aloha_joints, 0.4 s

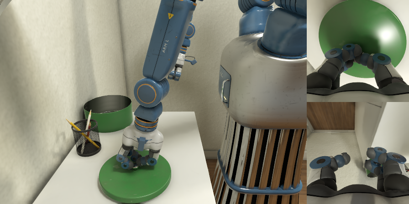R joints -13 51 -24 134 -28 -21 -66, 379 -150 135, 26 17 -95, -2 98 17, 30, tips 0 -27 108, 15 26 110, -16 26 110. L joints 26 61 -7 94 -48 6 16, 481 361 41, 22 0 -98, -98 0 -22, 0, tips 0 6 106, 17 -2 108, -18 -22 111. Torso joints 328. Camera 386 840 424, 9 -92 -39, -100 -8 -4
[0.456, 1.066, -0.126, 1.640, -0.846, 0.108, 0.288, 0.00, 0.000, 0.006, 0.106, 0.017, -0.002, 0.108, -0.018, -0.022, 0.111, -0.225, 0.888, -0.426, 2.344, -0.485, -0.358, -1.143, 0.26, 0.000, -0.027, 0.108, 0.015, 0.026, 0.110, -0.016, 0.026, 0.110, 0.328]

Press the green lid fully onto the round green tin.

[0.455, 1.047, -0.121, 1.653, -0.844, 0.115, 0.285, 0.00, -0.001, -0.003, 0.101, 0.015, 0.004, 0.103, -0.013, -0.006, 0.100, -0.224, 0.888, -0.427, 2.345, -0.486, -0.359, -1.144, 0.26, 0.000, -0.026, 0.108, 0.015, 0.026, 0.110, -0.016, 0.025, 0.110, 0.328]
